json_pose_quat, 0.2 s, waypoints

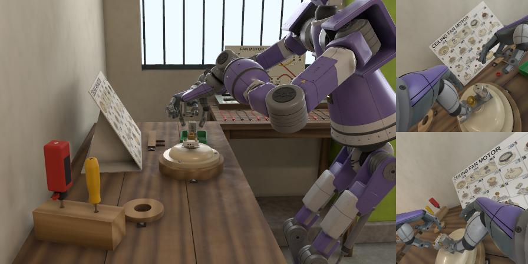R 518 -69 159, -8 92 -37, 100 9 0, 62, tips 15 8 124, 24 85 125, 6 85 125, -10 40 66. L 500 51 158, 6 -1 -100, -99 15 -6, 25, tips 15 -19 124, 15 -74 126, 6 -44 74, -10 -40 66. Base. Camera 586 1306 509, -8 -95 -29, -100 8 1
{"right": {"position": [0.518, -0.069, 0.159], "rotation": [0.414, -0.559, -0.611, -0.377], "gripper": 0.062, "thumb": [0.015, 0.008, 0.124], "index": [0.024, 0.085, 0.125], "middle": [0.006, 0.085, 0.125], "ring": [-0.010, 0.040, 0.066]}, "left": {"position": [0.500, 0.051, 0.158], "rotation": [0.020, -0.653, 0.757, -0.021], "gripper": 0.025, "thumb": [0.015, -0.019, 0.124], "index": [0.015, -0.074, 0.126], "middle": [0.006, -0.044, 0.074], "ring": [-0.010, -0.040, 0.066]}, "base": [0.000, 0.000, 0.000]}

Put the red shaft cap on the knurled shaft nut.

{"right": {"position": [0.517, -0.069, 0.159], "thumb": [0.015, 0.008, 0.125], "index": [0.024, 0.084, 0.125]}, "left": {"position": [0.496, 0.056, 0.177], "rotation": [0.019, -0.652, 0.757, -0.019], "gripper": 0.026}}
